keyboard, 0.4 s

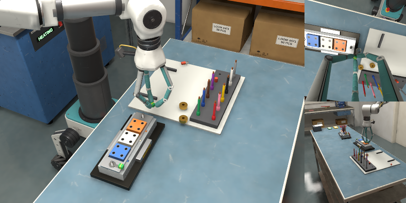R -31 656 718, -1 100 0, 69 0 72, 11, tips 0 -11 199, 11 6 199, -11 7 199. Base. Camera 754, -3 67 74, 100 5 0

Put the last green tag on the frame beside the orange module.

> a4 f14 s13 q12 x11
